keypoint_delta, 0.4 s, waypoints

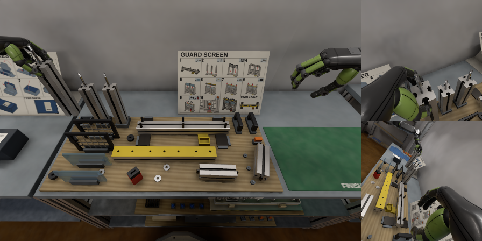R 340 281 362, -32 94 12, -88 -34 32, 46, tips 15 16 124, 23 77 125, 6 77 125, -10 40 66, -21 39 59. L -446 298 484, 42 91 0, 0 1 -100, 37, tips 16 -21 124, 23 -73 125, 6 -73 125, -10 -43 56, -22 -42 51. Base. Head 0 49. Camera 626, 0 75 66, 100 0 0

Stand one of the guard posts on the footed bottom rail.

R500500500504502499496499502t500500500i500499500m500500500r500500500l500500500 L535417460501500513501501483t503476494i499513497m500512496r500500500l500500500 B500500500
